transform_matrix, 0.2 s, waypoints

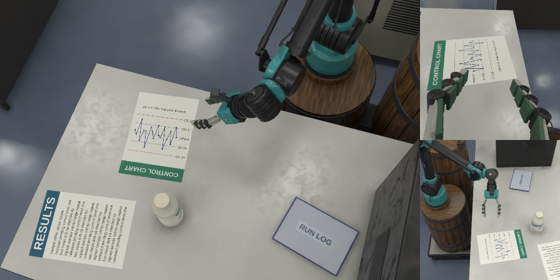R 522 390 144, 72 -4 -69, -16 -98 -12, 79. Camera 201 947 1441, 19 -34 -92, -95 -31 -8
matrix: 0.670 -0.163 0.724 0.522 -0.199 -0.979 -0.036 0.390 0.715 -0.120 -0.689 0.144; gripper: 0.079

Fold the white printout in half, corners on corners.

matrix: 0.665 0.044 0.745 0.618 -0.001 -0.998 0.061 0.431 0.747 -0.041 -0.664 0.092; gripper: 0.064
